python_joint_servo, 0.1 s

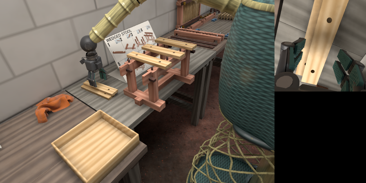R joints 115 -11 36 69 -36 -55 46, 830 188 871, 0 0 -100, 4 -100 0, 76. Torso joints 618. Base. Camera 37 747 1438, 54 -61 -59, -79 -60 -10
arm.servo_j([2.009, -0.187, 0.637, 1.206, -0.623, -0.959, 0.808])
arm.gripper.move(0.076)
torso.move(0.618)
base.move(0.000, 0.000, 0.000)

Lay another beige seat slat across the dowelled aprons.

arm.servo_j([2.000, -0.191, 0.632, 1.203, -0.624, -0.951, 0.810])
